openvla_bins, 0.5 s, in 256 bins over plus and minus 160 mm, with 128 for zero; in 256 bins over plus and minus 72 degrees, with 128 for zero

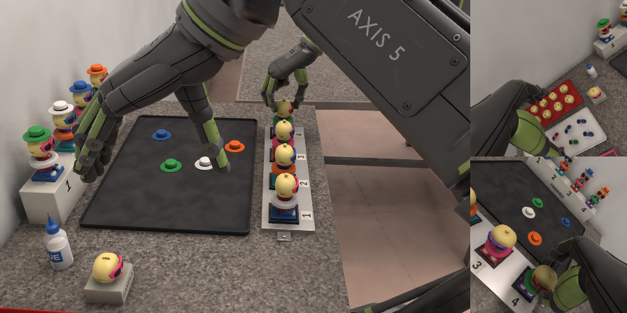R 115 -120 1010, 1 84 54, -99 8 -12, 35, tips 14 21 124, 24 72 125, 6 71 125, -10 43 56, -22 42 51. L -73 3 419, 0 84 54, 100 4 -7, 96, tips 15 12 123, 21 -106 124, 4 -106 125, -13 -107 122, -28 -104 102. Base. Camera 530, 0 -84 -54

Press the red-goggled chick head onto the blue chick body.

127 131 130 128 128 128 60 125 102 136 129 141 131 128 141 132 128 128 128 128 128 128 128 128 128 128 128 128 255 128 128 128 128 128 128 128 128 128 128 128 128 128 128 128 128 128 128
